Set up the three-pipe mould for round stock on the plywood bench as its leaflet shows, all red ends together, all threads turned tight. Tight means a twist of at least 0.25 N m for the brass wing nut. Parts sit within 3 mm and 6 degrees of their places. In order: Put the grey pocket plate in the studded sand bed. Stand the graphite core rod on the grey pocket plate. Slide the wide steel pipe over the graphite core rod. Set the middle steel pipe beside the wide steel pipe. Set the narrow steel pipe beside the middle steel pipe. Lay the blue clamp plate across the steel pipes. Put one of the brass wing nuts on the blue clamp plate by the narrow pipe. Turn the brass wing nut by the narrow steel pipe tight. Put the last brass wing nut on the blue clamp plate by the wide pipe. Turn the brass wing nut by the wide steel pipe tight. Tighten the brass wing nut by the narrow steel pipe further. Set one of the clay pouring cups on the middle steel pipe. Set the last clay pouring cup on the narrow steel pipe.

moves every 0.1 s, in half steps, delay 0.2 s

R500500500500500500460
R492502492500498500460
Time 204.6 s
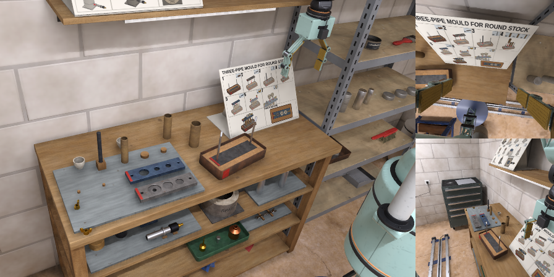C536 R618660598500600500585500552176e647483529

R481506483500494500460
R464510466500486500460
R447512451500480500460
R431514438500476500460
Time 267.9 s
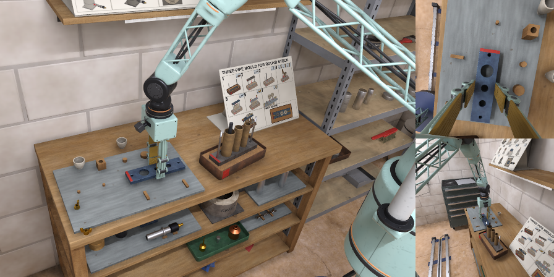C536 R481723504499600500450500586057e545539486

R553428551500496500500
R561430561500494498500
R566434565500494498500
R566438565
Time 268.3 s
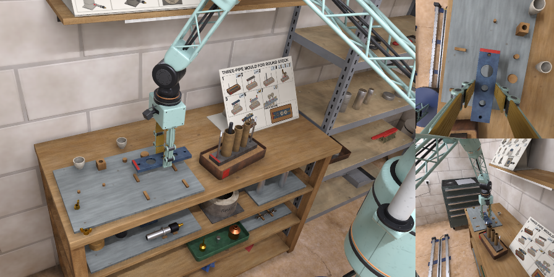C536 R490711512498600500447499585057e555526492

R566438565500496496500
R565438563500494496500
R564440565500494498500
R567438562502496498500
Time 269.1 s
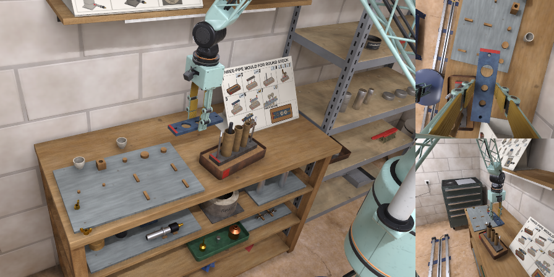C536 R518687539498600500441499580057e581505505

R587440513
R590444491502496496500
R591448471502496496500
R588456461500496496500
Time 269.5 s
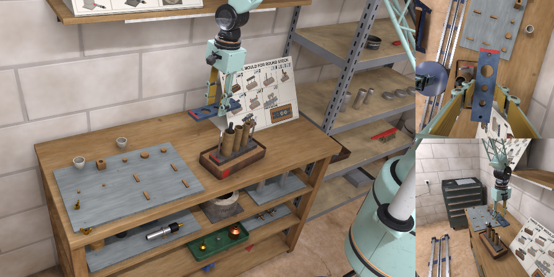C536 R536675545497600500438499578057e596493505

R574488466498496496500
R555524475
R527548486
R510550493
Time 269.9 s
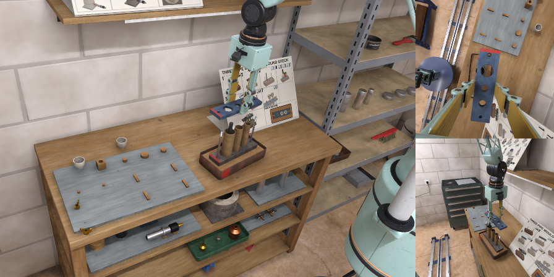C536 R553671538497600501435497576057e605486502

R500536498
R500522500
R500504500
hold
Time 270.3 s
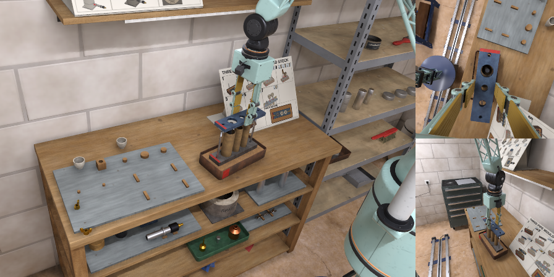C536 R555681537500600499435500576057e599492506

hold
R500498498500498498500
R500506498502498498500
R500510498
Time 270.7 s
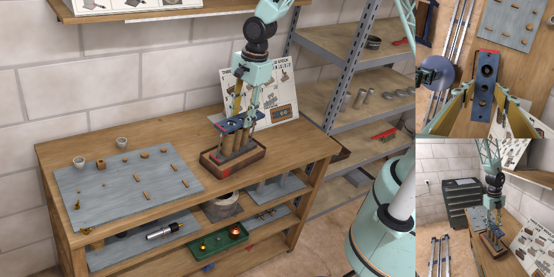C536 R555682537500600500435500576057e598492506

R500508498
R500508500
R500508500
R502508500
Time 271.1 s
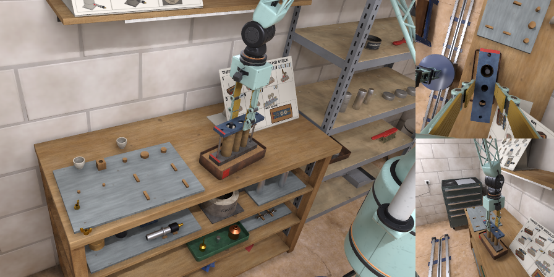C536 R555686537500600500434500575057e596494507

R502506500
R500506500
R500504500
R500500498
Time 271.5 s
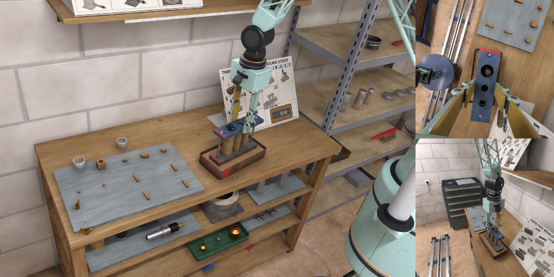C536 R555689537500600500434500575057e594496509

hold
hold
R500494500
R500500500500500500512
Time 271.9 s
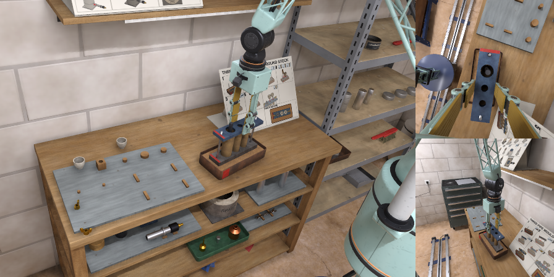C536 R555690537500600501434500576057e593497509

hold
hold
hold
hold
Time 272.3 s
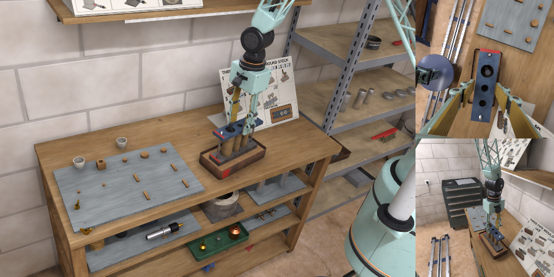C536 R555690537500600500434500576070e593497509

hold
R502484500
R500466498500500500486
R489444489500498500500
R473438477500494500500
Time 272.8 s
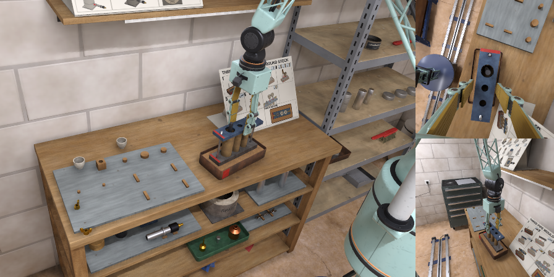C536 R555688537500600501434500576070e596494507

R450452457498488498500
R429480440498484498500
R416506430500482498500
R418520428500480500500
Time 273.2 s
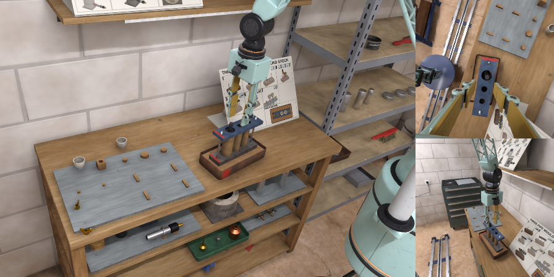C536 R548676530500600500430499571056e596490497

R420524428498480502500
R418528430498482502500
R418528428498482502500
R418526428498482504500
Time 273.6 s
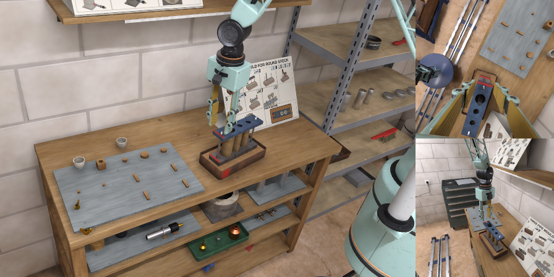C536 R531680515501600501421500561056e583495488

R418528428496480504500
R420528428496480504500
R418528430498482504500
R418528428498482504500
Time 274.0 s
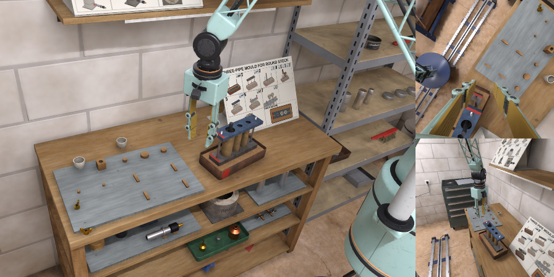C536 R513686500502600501413501549056e572503479

R418528428498482504500
R418528428498482504500
R418526428498482504500
R418528428498480504500
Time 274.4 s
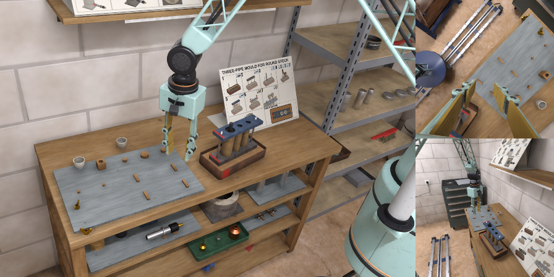C536 R496691485502600501407501537056e561512469

R418530430498480504500
R418528428498482504500
R418528428498482504500
R418528430498482504500
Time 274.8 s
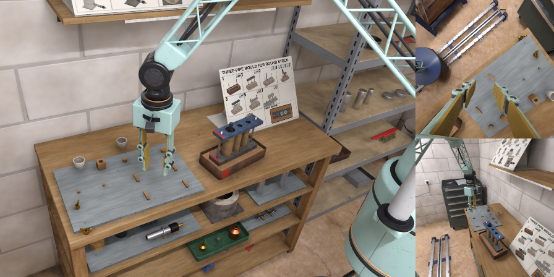C536 R479697470502600502403501524056e551522459

R418528430496480504500
R418528430498480504500
R418528428498482504500
R420528428498482504500
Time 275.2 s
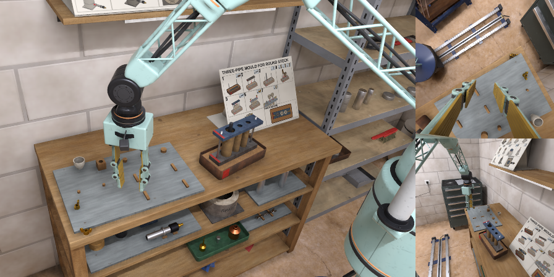C536 R462702455502600501401502510056e542535450

R422530434498482506500
R427532438498484506500
R441534449498486504500
R454536462498490504500
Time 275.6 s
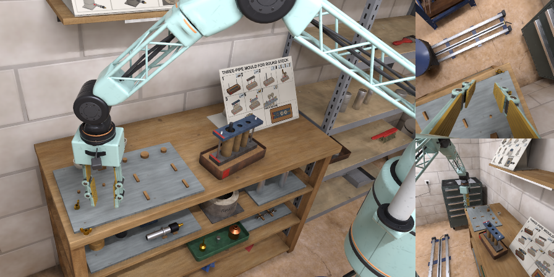C536 R446708440502600501400502497056e534549441

R473532479498494506500
R487524491
R498514498
hold
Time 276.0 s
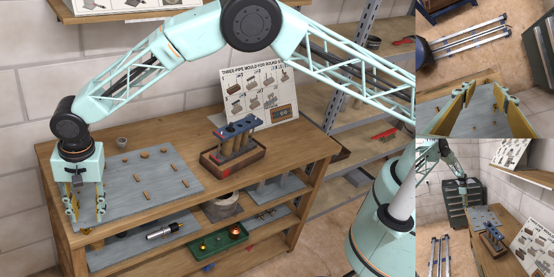C536 R437714433501600501400502491056e530558438

hold
hold
R494512500
R492526496498502500500
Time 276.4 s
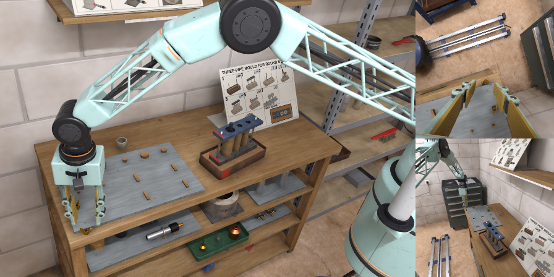C536 R437715433500600501400500491056e530558438

R492538496
R496538498
R500532500
R500522500
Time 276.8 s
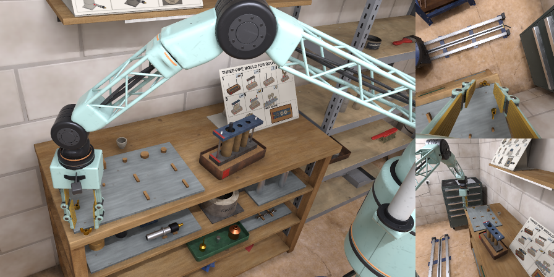C536 R436721433500600500400500492056e528564438

R500508500
hold
hold
R500500500500500500460
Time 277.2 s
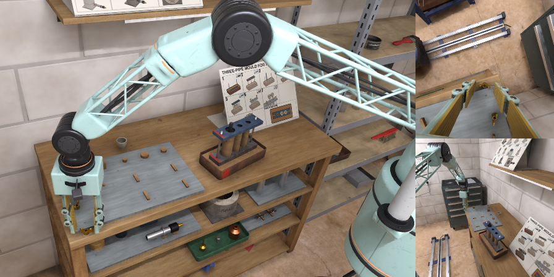C536 R436725433500600500400500492056e527566438

R500500500500500500460
R500500500500500500460
R500500500500500500460
R500500500500500500460
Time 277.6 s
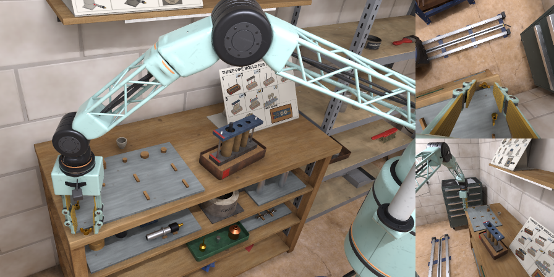C536 R436725433500600500400500492040e527565438

hold
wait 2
R502484502
R508468506
R527450519500498500500
